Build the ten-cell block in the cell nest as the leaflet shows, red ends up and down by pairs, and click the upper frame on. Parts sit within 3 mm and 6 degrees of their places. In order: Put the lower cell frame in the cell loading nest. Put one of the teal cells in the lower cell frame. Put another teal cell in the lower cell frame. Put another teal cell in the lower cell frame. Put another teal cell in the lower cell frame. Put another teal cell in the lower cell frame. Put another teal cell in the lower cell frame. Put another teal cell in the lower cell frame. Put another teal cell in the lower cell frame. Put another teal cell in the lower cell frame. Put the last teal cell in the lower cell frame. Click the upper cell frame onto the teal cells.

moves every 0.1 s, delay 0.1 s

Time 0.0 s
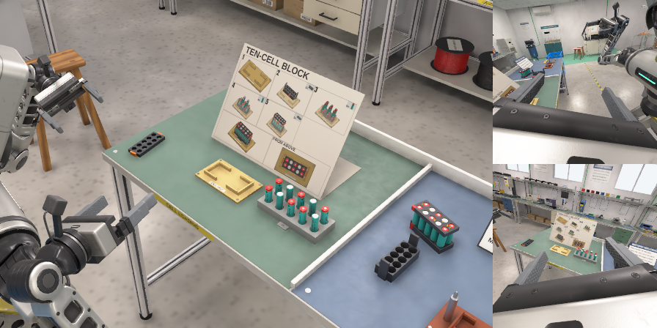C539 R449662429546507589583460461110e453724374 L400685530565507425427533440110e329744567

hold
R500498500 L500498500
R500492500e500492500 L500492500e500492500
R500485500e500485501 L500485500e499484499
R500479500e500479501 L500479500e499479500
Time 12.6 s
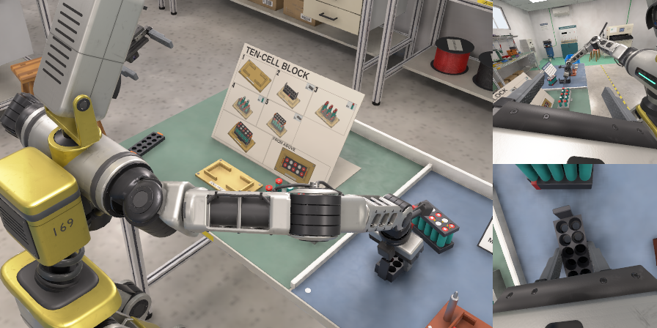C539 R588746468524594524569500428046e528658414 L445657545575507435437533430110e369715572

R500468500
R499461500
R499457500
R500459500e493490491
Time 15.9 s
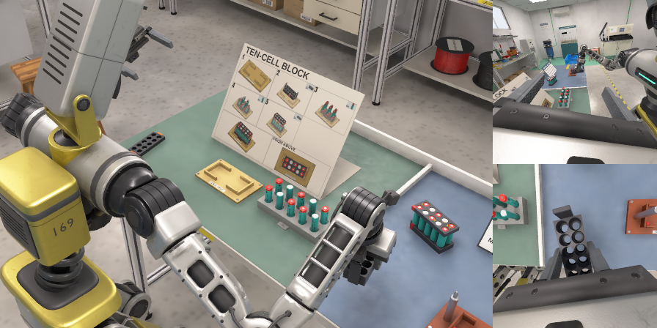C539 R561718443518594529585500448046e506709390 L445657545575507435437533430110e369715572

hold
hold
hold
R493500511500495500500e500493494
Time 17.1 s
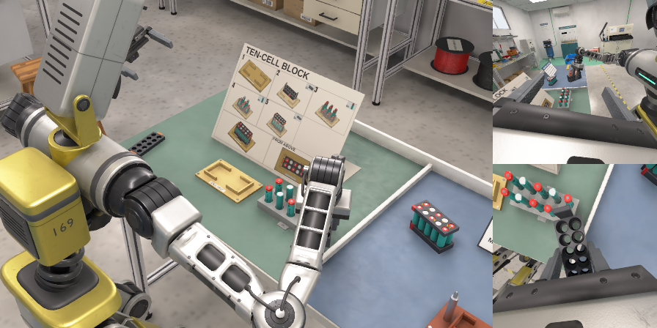C539 R540719472506594533599499483046e514696390 L445657545575507435437533430110e369715572

R476501533501487500500e515498521
R476500533501488500500
R474500537501486500500
R471501540500484500500
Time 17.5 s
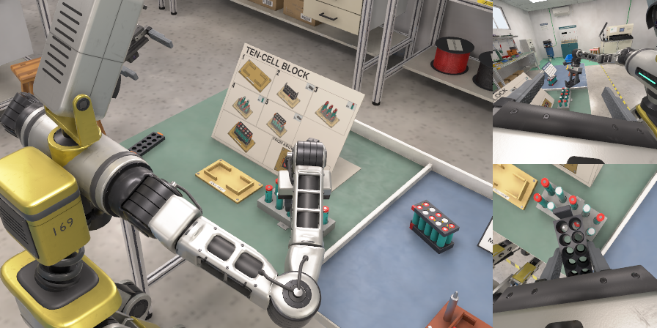C539 R528720489498594534600500506046e522698405 L445657545575507435437533430110e369715572

R469501542500484500500
R469501542501484500500e509511548
R469501542501484500500e507505547
R469501542501484500500e505501547
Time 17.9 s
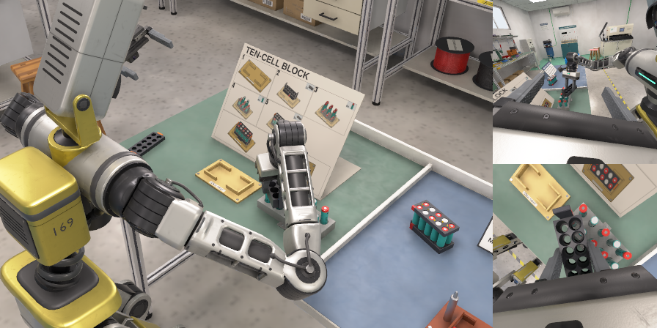C539 R516720505491594533596500527046e525704422 L445657545575507435437533430110e369715572

R469501541501484500500e503497546
R470501541500484500500e499499546
R470501541500484500500e494500549
R469502541501484500500
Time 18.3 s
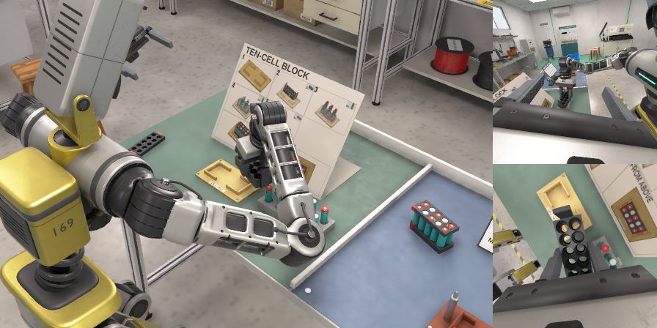C539 R502721524483594529587500550046e526704443 L445657545575507435437533430110e369715572

R470504540501484500500
R472508538501485500500
R478521529501489500500
R486534518501493500500
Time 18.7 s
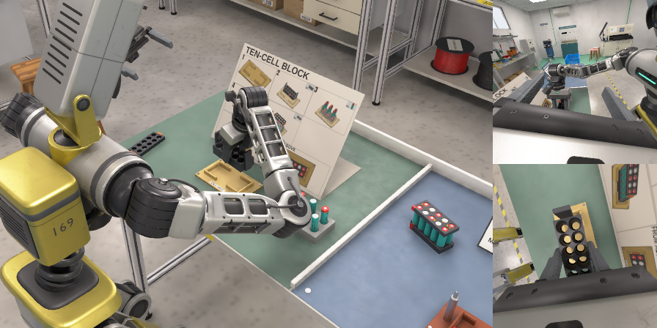C539 R490724541477594525573500569046e521703463 L445657545575507435437533430110e369715572

R494536508
R499531502
R500518500500500500500
hold
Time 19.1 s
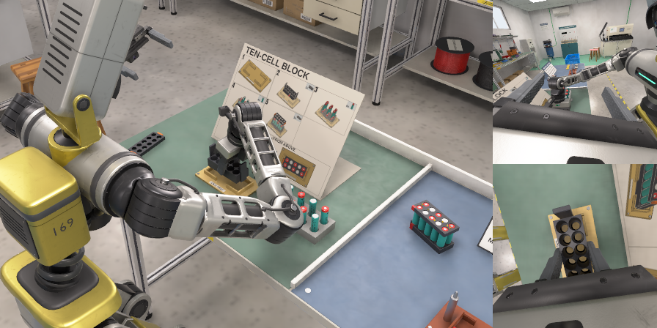C539 R487739544476594524570499572046e517709464 L445657545575507435437533430110e369715572

R500500500
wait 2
R501504500
R501509500499501500500
R501511500
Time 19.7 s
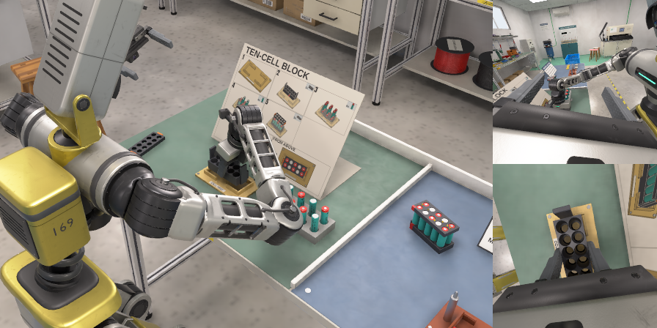C539 R487741544476594524570500571046e517710464 L445657545575507435437533430110e369715572

R500509500500500499500
R500508500
R500508500500500500516
hold
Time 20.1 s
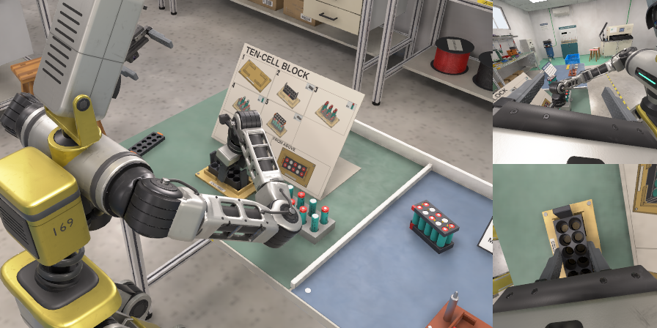C539 R487744544477594524570499571052e517711463 L445657545575507435437533430110e369715572

R500502499
hold
R500500500
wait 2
R500485500
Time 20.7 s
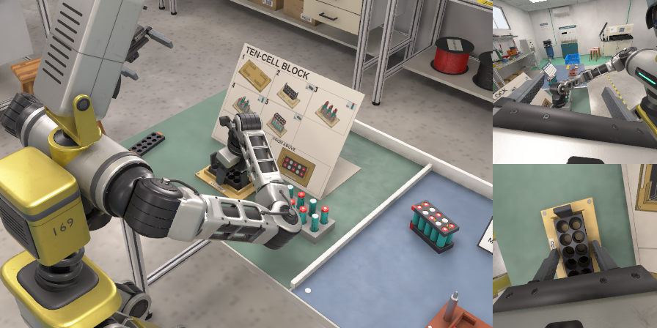C539 R487745544476594524570500571062e517712463 L445657545575507435437533430110e369715572

R500470500
R500460500500501500500
R501459499500503500497e504485509
R504469497500507500500e503491504
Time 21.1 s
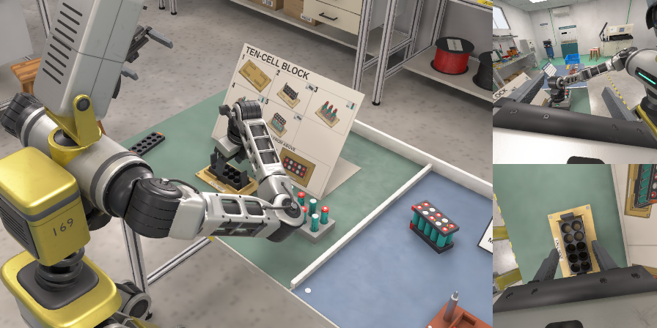C539 R487734544477594524571500571062e518707465 L445657545575507435437533430110e369715572

R506483494499510500500
R508493493499512500500
R509497494500514500496
R509500493500515500500
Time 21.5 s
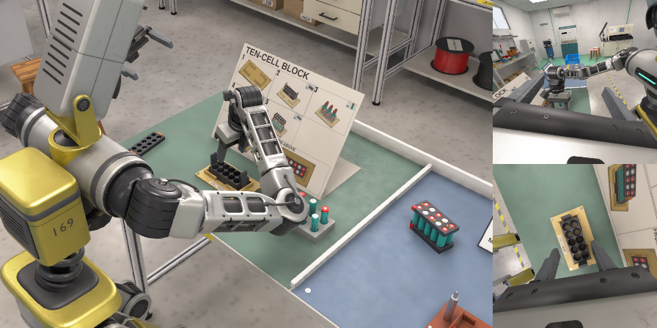C539 R490725541481594527581500558055e520704464 L445657545575507435437533430110e369715572

R509501492500515500497
R510501491499517500500
R511501490499518500497
R512501490499518500500
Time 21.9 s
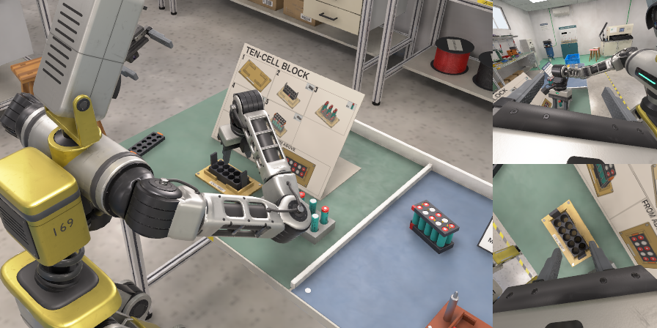C539 R494725538487594530592500539052e521705460 L445657545575507435437533430110e369715572

R512501490500519500497
R512501490500519500500
R511501490499518500497e506494489
R511501490499518500500e507492489
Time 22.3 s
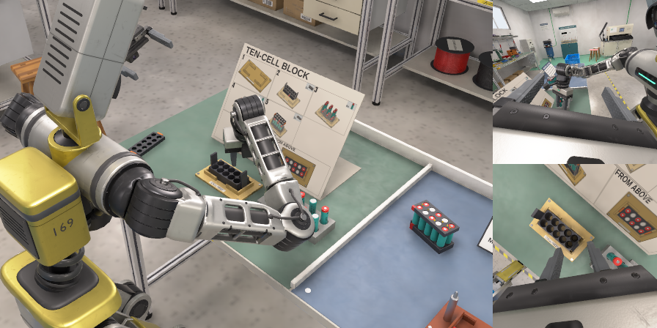C539 R499725534496595532599500512046e523706455 L445657545575507435437533430110e369715572

R512501490499519500497
R512501489499519500500
R511501489500518500497e503497491
R511501489500518500500e505493490
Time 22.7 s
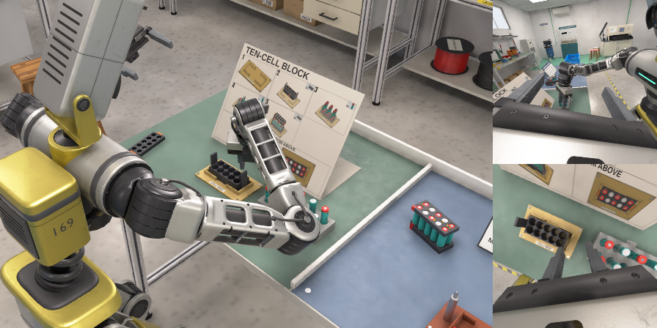C539 R504725529505595531599500483040e525704451 L445657545575507435437533430110e369715572

R512500489499519500496e507488491
R511501489499519500500e506489492
R511501489500518500500e504492492
R511501489499518500500e504492493
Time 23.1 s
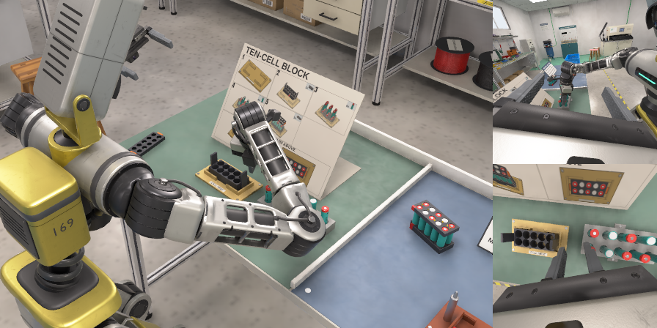C539 R509726524514595528590500456033e527700447 L445657545575507435437533430110e369715572

R511500489499518500496e505488493
R509500491500515500500e504491494
R507501493500511500500
R504501496499506500500
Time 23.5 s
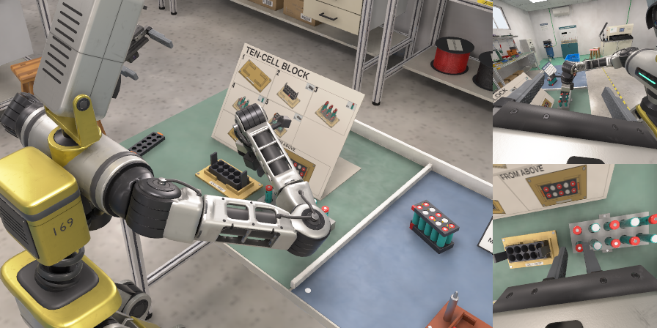C539 R514726519521595523574500433029e529696443 L445657545575507435437533430110e369716572

hold
hold
R500500500500500500500
R500501500
R500507501
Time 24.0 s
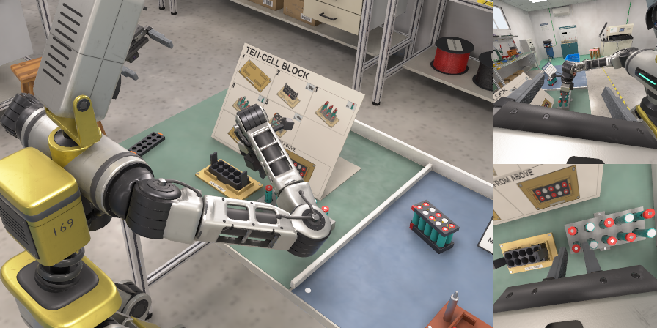C539 R515726519521595521572499430029e529696444 L445657545575507435437533430110e369715572

R500513501
R501515500501500501500
R501513500
R500508500
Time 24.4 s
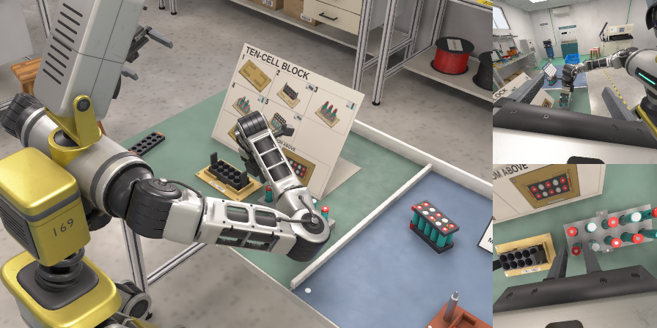C539 R515732519521595522571501430029e528699442 L445657545575507435437533430110e369715572

hold
hold
R500500499500500500471
hold
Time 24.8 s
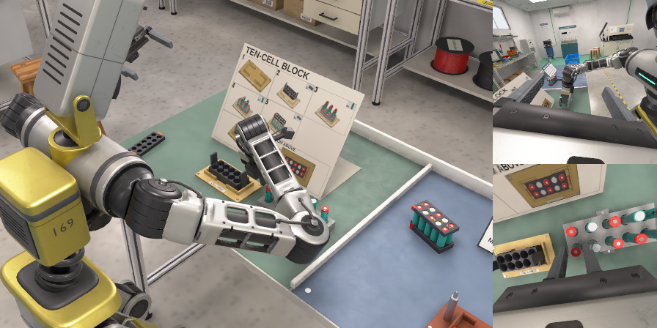C539 R515733519521595522572501430027e528699442 L445657545575507435437533430110e369715572

R500500500
hold
R500498500
R500486500
R500472500
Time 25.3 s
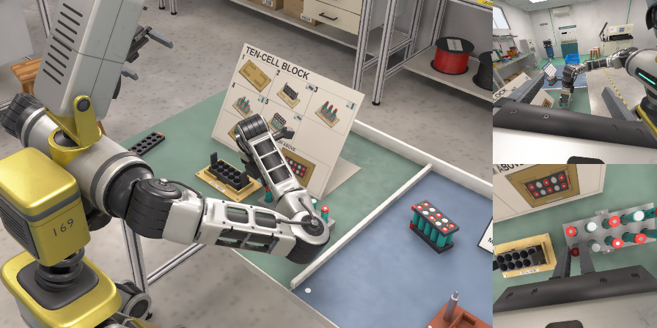C539 R515732519521595522571501430017e528699442 L445657545575507435437533430110e369715572

R499460501e507471509
R497455503e509458509
R491463510e505460516
R481477520e500468526
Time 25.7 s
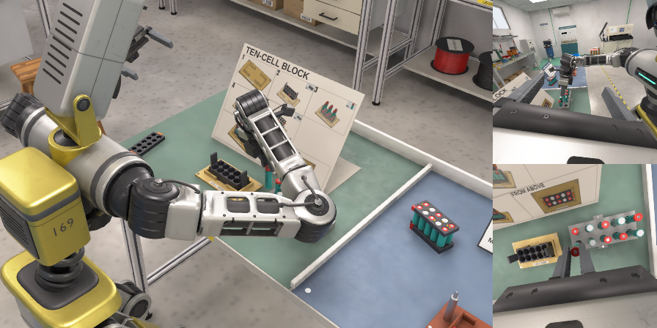C539 R514715520521595522571501430017e531688445 L445657545575507435437533430110e369715572

R472490530e494478537
R466497536e488486545
R464500539e484484547
R464501539e480486545
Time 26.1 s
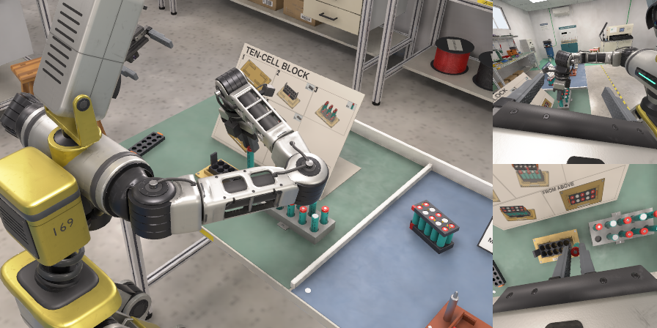C539 R501711533521595521571500430017e529677460 L445657545575507435437533430110e369715572

R467500535
R470501531
R477502524
R483502518
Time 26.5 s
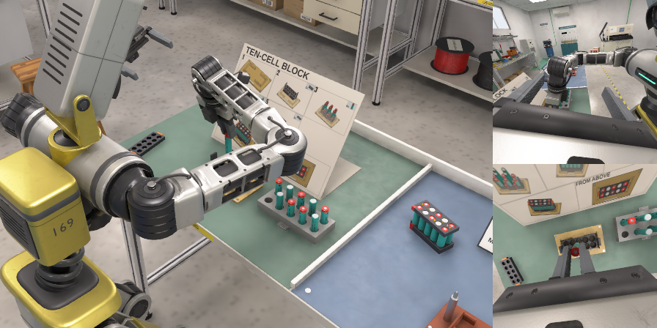C539 R487711548521595522572500430017e520673478 L445657545575507435437533430110e369715572

R487504514
R489506511
R494505506
hold
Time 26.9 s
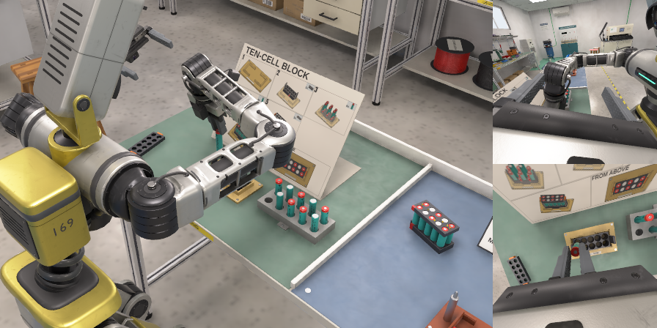C539 R482713554521595522572500430017e514673485 L445657545575507435437533430110e369715572

hold
hold
R501509501
R503520501
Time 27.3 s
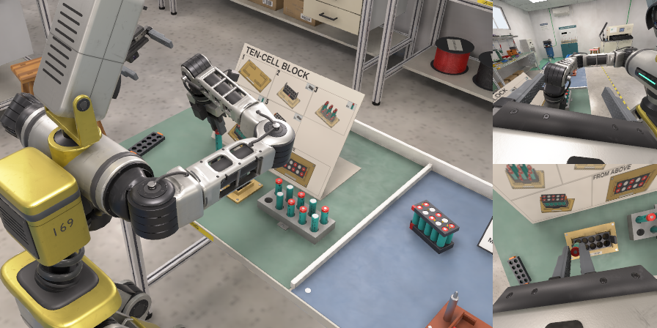C539 R482714554521595522572501430017e514674485 L445657545575507435437533430110e369715572

R503525501
R501525500
R500521500
R500517500
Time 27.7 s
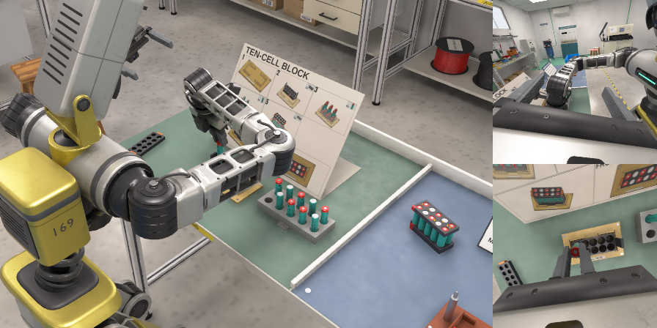C539 R483724554521595522572500430017e514679485 L445657545575507435437533430110e369715572

R500515500
R500515500500500500510
R500509500
hold
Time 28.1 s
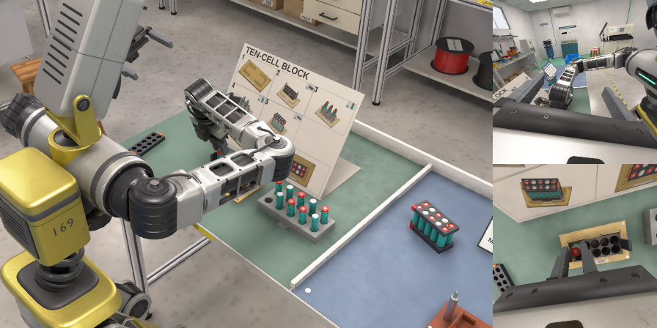C539 R483731554521595522572501430027e514682484 L445657545575507435437533430110e369715572

R500500500
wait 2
R501490499
R504481497
R513483490
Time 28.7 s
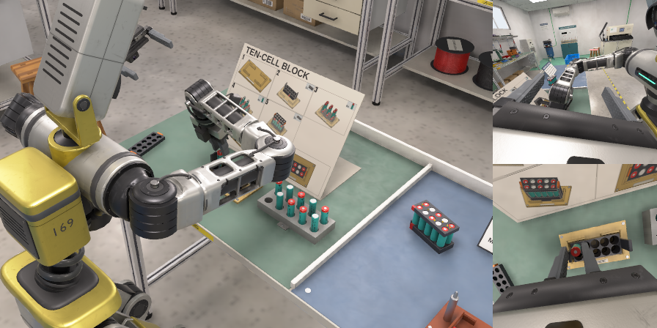C539 R483730554521595522572501430027e514682484 L445657545575507435437533430110e369715572

R523492483
R534499476
R539501471500500499500
R541502469
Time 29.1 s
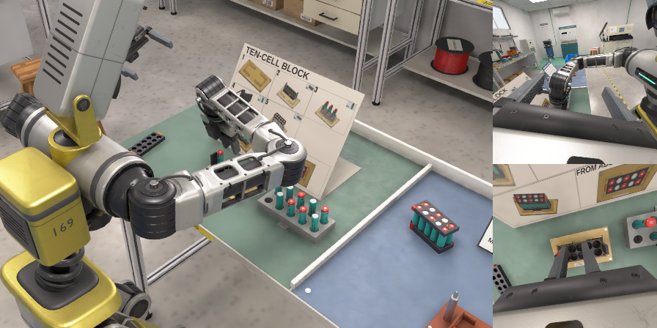C539 R492725547521595522572501430027e521680475 L445657545575507435437533430110e369715572

R541502469500500500503
R542502469
R541502470500500499500
R533501476
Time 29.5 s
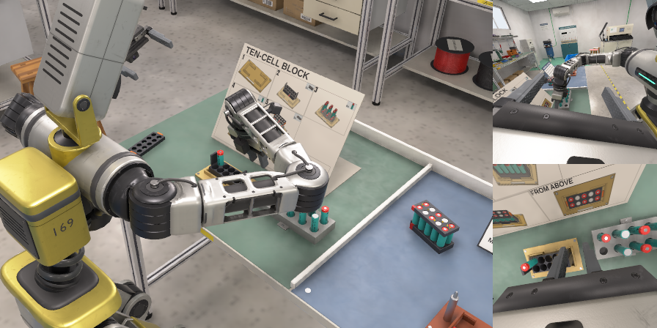C539 R513726532521595523572501430030e531681452 L445657545575507435437533430110e369715572

R524501482
R513501490
hold
hold
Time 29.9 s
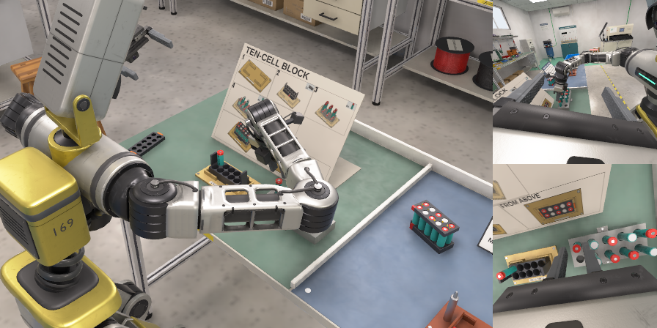C539 R522726525522595523572500430030e532681445 L445657545575507435437533430110e369715572

hold
R501506501
R501513501
R500515500500501500500
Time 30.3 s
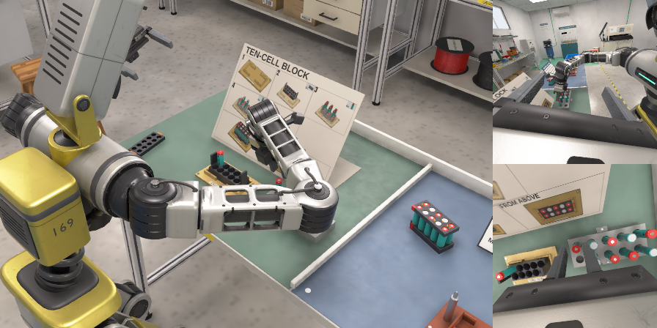C539 R522728526522595523572500430030e532682445 L445657545575507435437533430110e369715572

R499513500
R500508500
hold
R500500500
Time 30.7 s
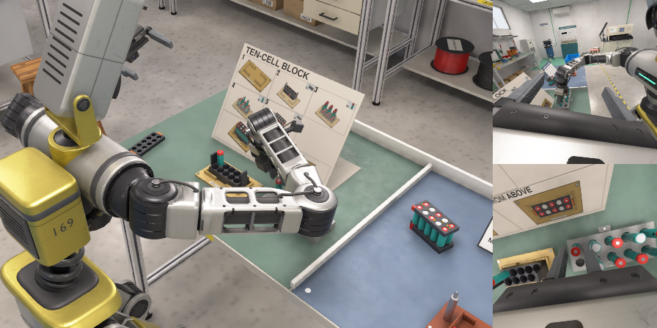C539 R522733526522595522571500430030e532684445 L445657545575507435437533430110e369715572

R500500500500500500470
hold
hold
hold
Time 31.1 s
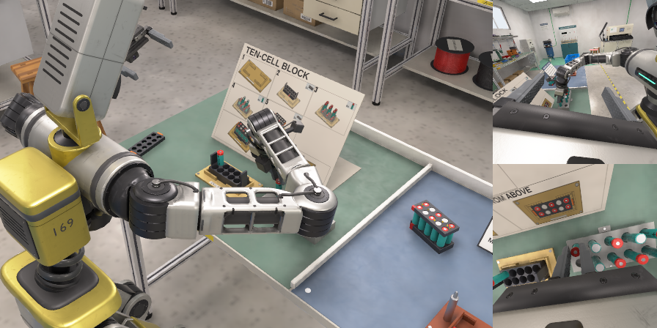C539 R522733526522595522571500430017e532684445 L445657545575507435437533430110e369715572

R500497500
R500485500
R500471501e501485503
R499459501e501478505
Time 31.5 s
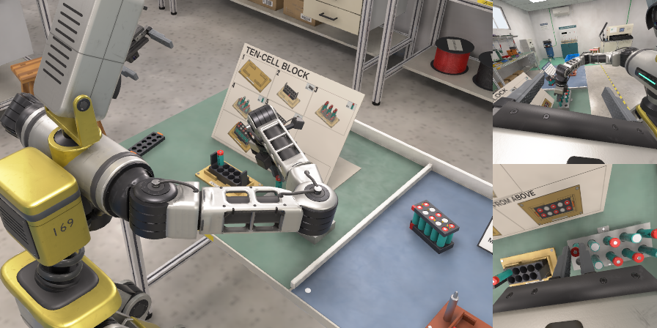C539 R522728526522595522571500430017e532683445 L445657545575507435437533430110e369715572

R497455501
R487464507
R475478515
R464490522
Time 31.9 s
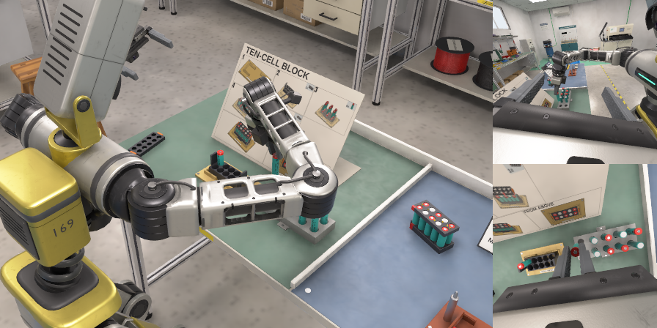C539 R516711529522595522571500430017e531673451 L445657545575507435437533430110e369716572

R456498525
R453501527
R454501527
R457501525
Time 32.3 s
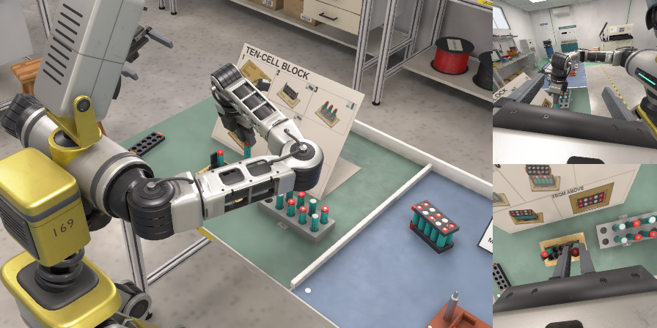C539 R496711540523595522571499429017e524672470 L445657545575507435437533430110e369715572

R462501522
R471501517
R478502512
R483504510
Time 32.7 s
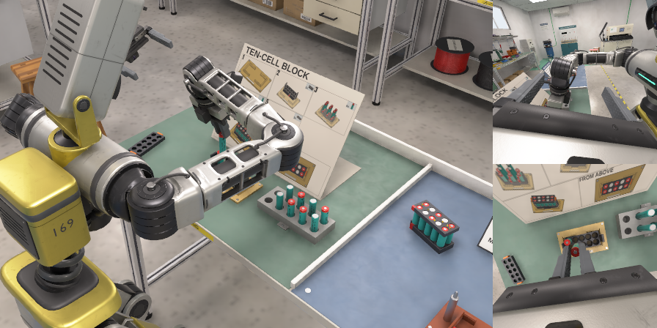C539 R483711548523595522571500430017e517671482 L445657545575507435437533430110e369715572

R486506508
R492505505
hold
hold
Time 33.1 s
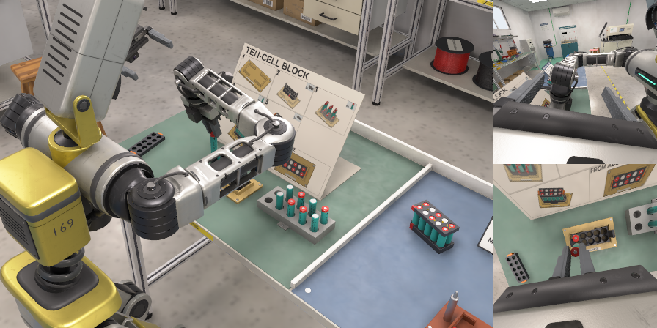C539 R479713551523595522571500430017e514672485 L445657545575507435437533430110e369716572

hold
R500510499
R501520499
R501525499
R500525500
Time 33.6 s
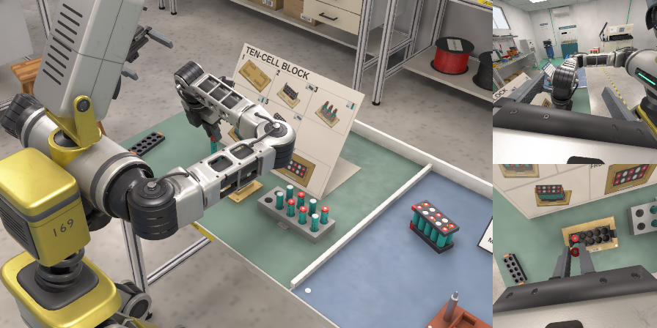C539 R479718550523595522571500430017e515675485 L445657545575507435437533430110e369716572

R500522500
R500517500
R500516500
R500515500500500500510
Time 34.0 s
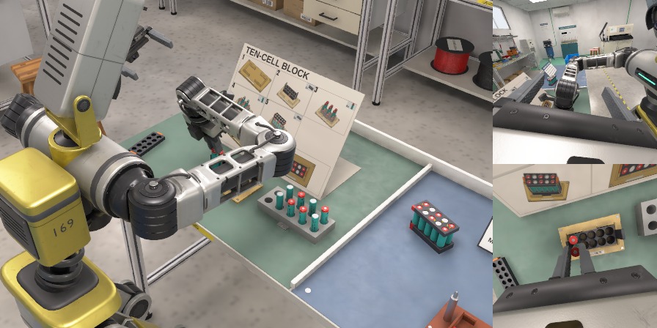C539 R479727550522595522571500430017e515679484 L445657545575507435437533430110e369716572

R500509500
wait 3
R500500500
hold
hold
R501490499
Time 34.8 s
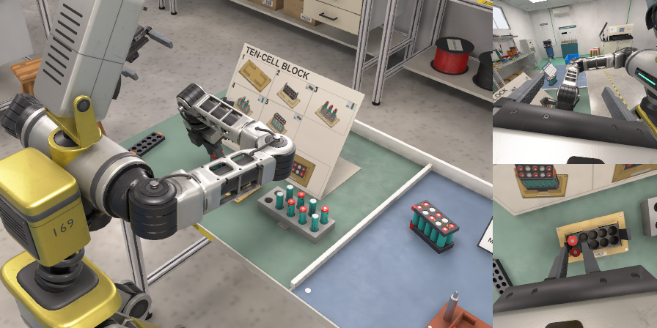C539 R479731550522595522571500430027e515682484 L445657545575507435437533430110e369716572

R503481497
R510484490
R519492483
R528497475
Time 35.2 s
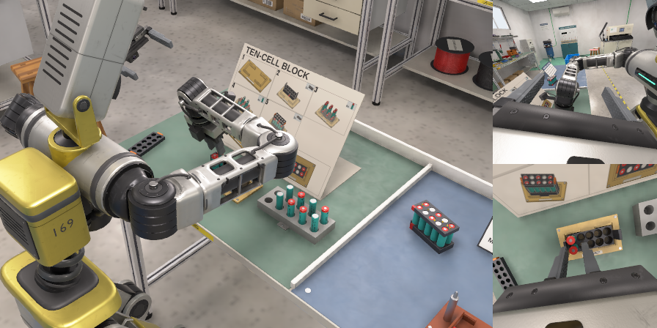C539 R481726548523595522571500430027e517679482 L445657545575507435437533430110e369716572

R534500470499499500500
R536502467
R536501467
R536501467e517497453
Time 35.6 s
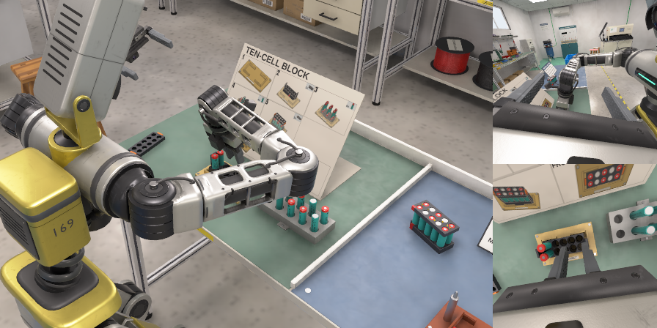C539 R495725536522595522572500430027e526679466 L445657545575507435437533430110e369716572

R537501467499500501500
R537501467
R536502467
R536502467
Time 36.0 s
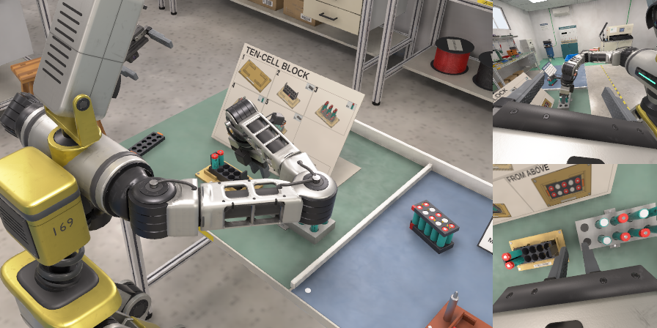C539 R511726521521595522572500430027e532678445 L445657545575507435437533430110e369715572

R535501468500500500503
R529501474
R521501481
R511500490
